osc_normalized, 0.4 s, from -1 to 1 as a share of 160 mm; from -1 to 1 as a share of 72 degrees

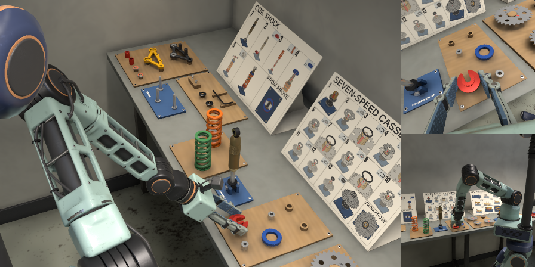R 484 -64 28, 39 -59 -71, -84 -55 0, 52. Base. Camera -369 -291 1053, 72 28 -64, 37 -93 1

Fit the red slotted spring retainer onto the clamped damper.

[-0.001, 0.001, 0.080, 0.000, 0.000, 0.000, 0.42, 0.000, 0.000, 0.000]
